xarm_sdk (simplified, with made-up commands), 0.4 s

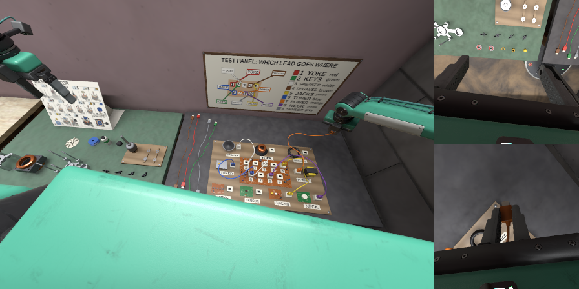R 663 -457 197, 19 -33 -93, -51 -84 20, 17. L 378 581 467, 0 0 -100, 0 -100 0, 110. Base. Camera 122 15 765, 52 11 -85, 20 -98 0
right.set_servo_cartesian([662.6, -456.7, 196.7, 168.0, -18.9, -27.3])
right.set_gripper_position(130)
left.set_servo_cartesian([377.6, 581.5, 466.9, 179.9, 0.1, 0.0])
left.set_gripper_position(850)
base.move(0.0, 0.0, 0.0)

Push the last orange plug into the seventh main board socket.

right.set_servo_cartesian([593.6, -358.7, 221.8, 167.9, -2.6, -19.5])
right.set_gripper_position(0)
left.set_servo_cartesian([377.5, 581.5, 466.9, 179.9, 0.1, 0.0])
base.move(0.0, -0.1, 0.0)
